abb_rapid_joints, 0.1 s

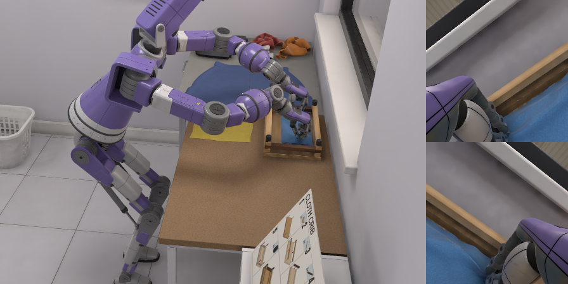R joints 105 17 -78 70 34 -65 60, 710 -34 61, 17 0 -99, 99 -1 17, 0, tips 16 33 124, 23 45 124, 7 46 125, -10 43 56. L joints 116 36 -96 78 48 -49 60, 709 169 62, 17 0 -99, -99 0 -17, 0, tips 15 -32 124, 22 -45 124, 7 -46 125, -10 -43 56. Torso joints 372. Base. Camera 502 -1955 1209, -7 84 -53, 99 10 3
T_ROB_R: MoveAbsJ [104.6,16.8,-77.6,70.2,33.8,-64.8,60.3], vmax, fine, tool0;
T_ROB_R: g_MoveTo 0.0;
T_ROB_R: Set_thumb [15.6,33.5,124.4];
T_ROB_R: Set_index [22.9,45.4,124.0];
T_ROB_R: Set_middle [6.9,46.3,124.8];
T_ROB_R: Set_ring [-9.8,43.2,55.7];
T_ROB_L: MoveAbsJ [115.6,36.4,-96.3,78.3,47.8,-49.3,60.5], vmax, fine, tool0;
T_ROB_L: g_MoveTo 0.0;
T_ROB_L: Set_thumb [15.1,-32.2,124.3];
T_ROB_L: Set_index [22.4,-44.8,123.8];
T_ROB_L: Set_middle [6.8,-46.2,125.1];
T_ROB_L: Set_ring [-9.9,-42.8,55.7];
Set_torso [371.7];
Set_base [0.0,0.0,0.0];

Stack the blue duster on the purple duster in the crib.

T_ROB_R: MoveAbsJ [103.9,16.1,-77.7,68.3,33.1,-63.2,60.0], vmax, fine, tool0;
T_ROB_R: Set_thumb [16.6,48.8,120.1];
T_ROB_R: Set_index [21.5,40.7,122.2];
T_ROB_R: Set_middle [5.7,40.9,121.9];
T_ROB_L: MoveAbsJ [114.5,35.6,-96.2,76.7,47.0,-48.3,60.6], vmax, fine, tool0;
T_ROB_L: Set_thumb [16.1,-46.4,120.1];
T_ROB_L: Set_index [21.3,-40.4,122.2];
T_ROB_L: Set_middle [5.5,-39.8,121.4];
T_ROB_L: Set_ring [-9.9,-42.0,56.4];
Set_base [-0.1,-0.2,0.0];
